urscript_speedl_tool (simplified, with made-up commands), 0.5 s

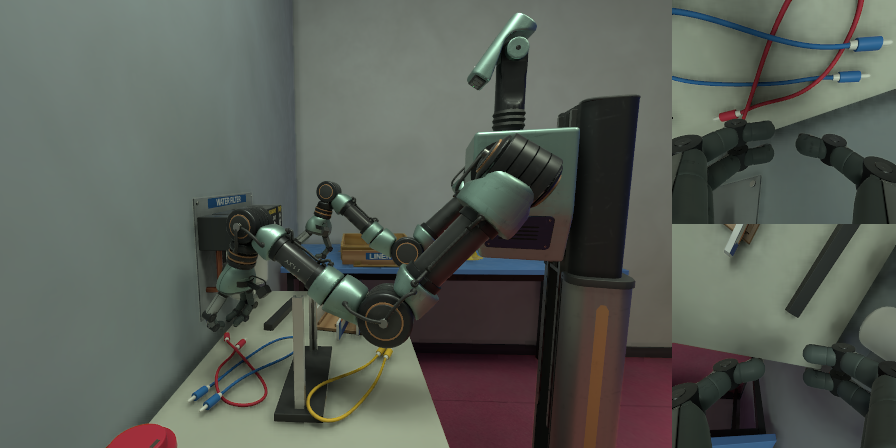R -90 256 1090, -29 96 3, -89 -26 -38, 31, tips 0 -25 129, 12 24 130, -12 24 130. L -239 307 674, -28 96 9, -48 -6 -87, 17, tips 0 19 130, 12 -16 130, -12 -16 130. Base. Camera 408, 0 13 99, 100 1 0

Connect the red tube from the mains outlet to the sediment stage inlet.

right: speedl(in_tool([0.000, 0.000, 0.000, 0.00, 0.00, 0.00]), a=5)
right: rq_move(193)
right: set_thumb([0.000, 0.000, 0.000])
right: set_index([0.000, 0.000, 0.000])
right: set_middle([0.000, 0.000, 0.000])
left: speedl(in_tool([0.006, -0.084, 0.086, 0.25, 0.13, 0.60]), a=5)
left: rq_move(234)
left: set_thumb([0.000, -0.010, -0.003])
left: set_index([0.000, 0.007, -0.002])
left: set_middle([0.000, 0.007, -0.002])
set_base([0.000, 0.000, 0.000])
